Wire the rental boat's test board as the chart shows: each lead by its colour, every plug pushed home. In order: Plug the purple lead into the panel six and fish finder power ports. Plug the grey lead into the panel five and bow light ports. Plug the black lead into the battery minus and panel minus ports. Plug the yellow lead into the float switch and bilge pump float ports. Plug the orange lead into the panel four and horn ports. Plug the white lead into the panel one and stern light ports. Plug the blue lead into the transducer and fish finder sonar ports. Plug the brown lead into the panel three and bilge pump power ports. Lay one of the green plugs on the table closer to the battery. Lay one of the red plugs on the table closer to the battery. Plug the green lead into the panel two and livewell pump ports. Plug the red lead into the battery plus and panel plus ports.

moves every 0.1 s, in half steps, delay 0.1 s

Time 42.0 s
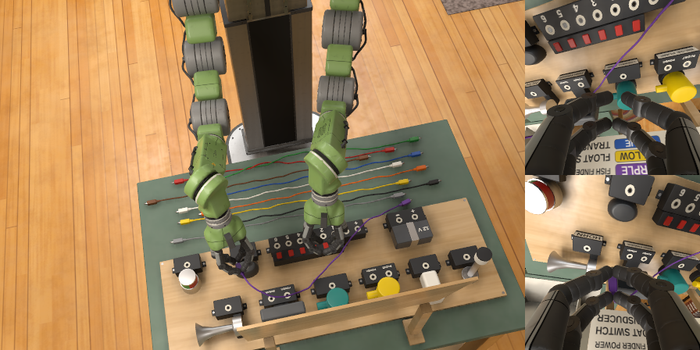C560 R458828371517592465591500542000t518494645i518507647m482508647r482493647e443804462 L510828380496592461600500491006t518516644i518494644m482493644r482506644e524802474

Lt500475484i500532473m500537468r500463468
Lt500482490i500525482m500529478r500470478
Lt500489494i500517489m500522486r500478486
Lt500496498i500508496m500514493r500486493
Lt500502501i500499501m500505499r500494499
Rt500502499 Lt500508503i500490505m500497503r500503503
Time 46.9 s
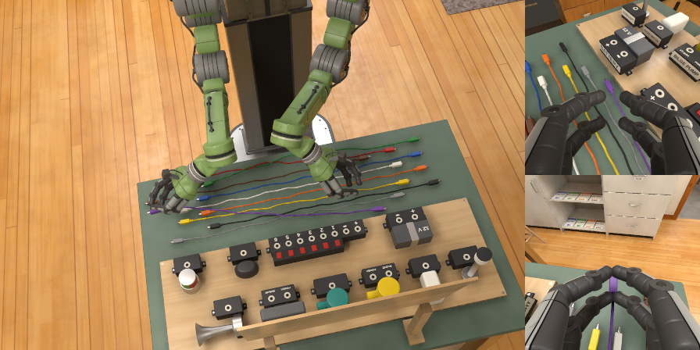C560 R400853425424559472465500594000t518493646i518506647m482508647r482493647e439823519 L532852432565570472461500408015t518516646i518484647m482484646r482516647e523824518

hold
Le502466501
L500500500
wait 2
L522512495495500496500
L544528488492500494500
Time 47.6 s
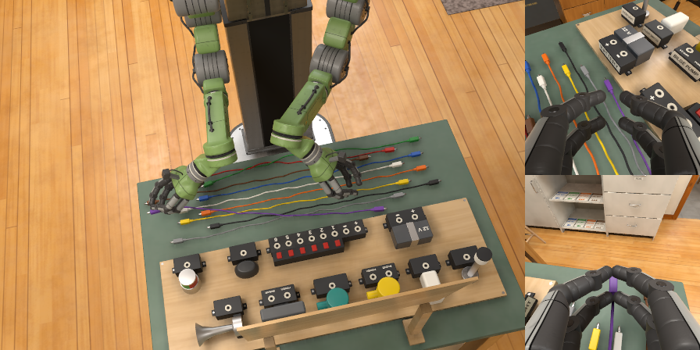C560 R400853425424559472465500594000t518493646i518506647m482508647r482493647e439823519 L532852432565570472461500408015t518516646i518484647m482484646r482516647e523824517

L558538484489500491500
L561542481486502488500
L561548484482502484500
L554548489480502483500
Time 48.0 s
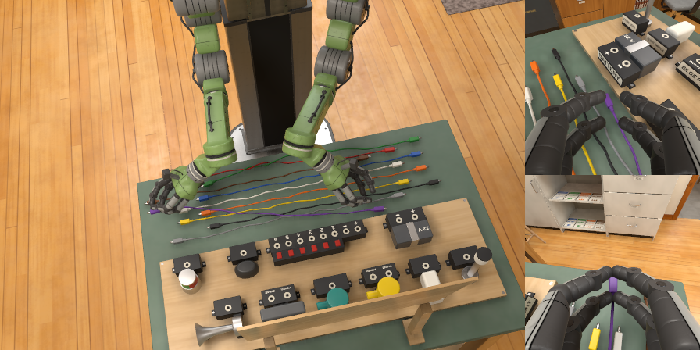C560 R400853425424559472465500594000t518493646i518506647m482508647r482493647e439823519 L544859428570564468461496408015t518515646i518484647m482484646r482516647e527828520

L536540494483502483500
L518528500488502487500
L507520504491502492500
L503514503497500497500
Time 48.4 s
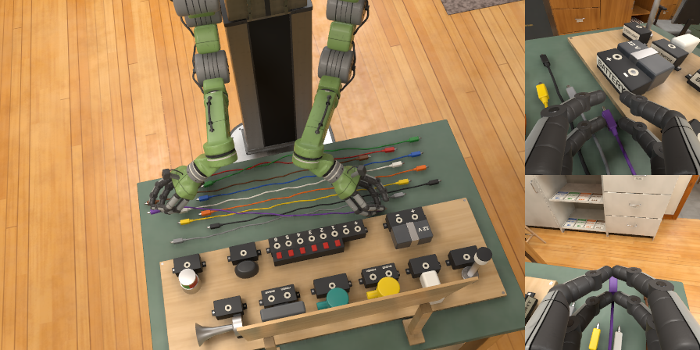C560 R400853425424559472465500594000t518493646i518506647m482508647r482493647e439823519 L552868425576551461459490409015t518515646i518484647m482484646r482516647e529832523

L499508504502492494500
L496504507509482489500
L495504509510476488500
L495504509510476488500
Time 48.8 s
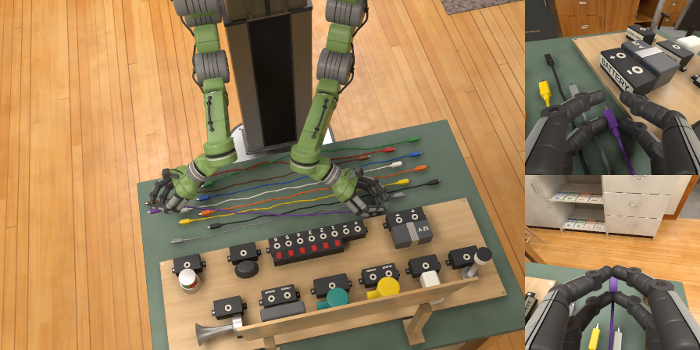C560 R400853425424559472465500594000t518493646i518506647m482508647r482493647e439823519 L552869426581548466464493407015t518515646i518484647m482486646r482516647e527831520

L489504509506480490500m500498501
R500498503 L485502508502484491500
L483502504500488494500m500498501
L486502498500492500500
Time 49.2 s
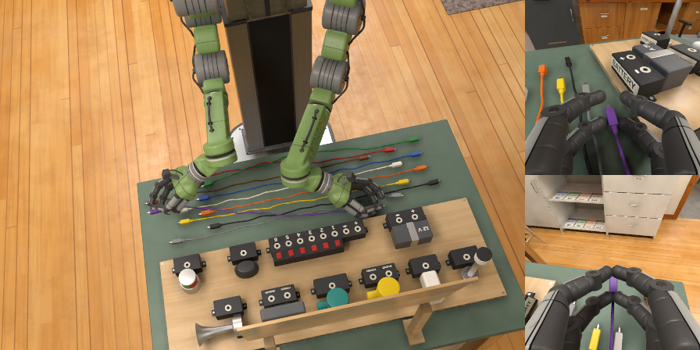C560 R400853425424559472465500594000t518493646i518506647m482508647r482493647e439823519 L550870428589541480478500402015t518516646i518484647m482485646r482516647e522828511

Lm500499501
hold
hold
Lt500496500i500505500m500507499r500495500
L500502503
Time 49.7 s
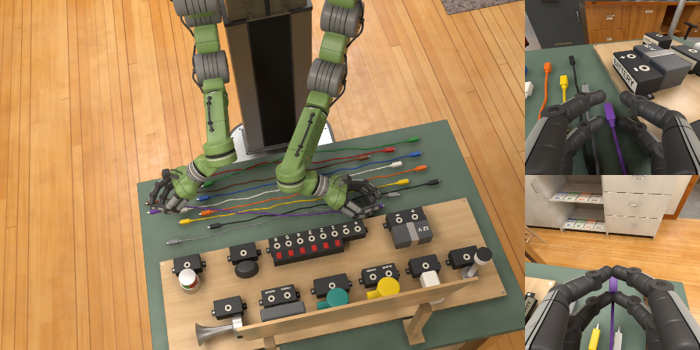C560 R400853425424559472465500594000t518493646i518506647m482508647r482493647e439823519 L548869427590541483481500402015t518516646i518484647m482483648r482516647e521827508

Lt500496500i500506500m500507499r500495500
Lt500496501i500506500m500508499r500495500
Lt500496500i500506500m500507499r500495500
Lt500495500i500506500m500508499r500499500
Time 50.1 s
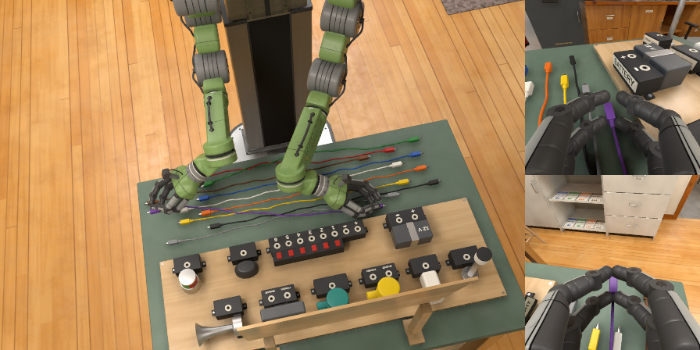C560 R400853425424559472465500594000t518493646i518506647m482508647r482493647e439823519 L548869427590541483482500402005t518511646i518490647m482486648r482511647e521827508

Lt500495500i500506500m500503499
Lt500495500i500506499m500503498
Lt500494500i500506499
Lt500495499i500504498m500505498r500498499
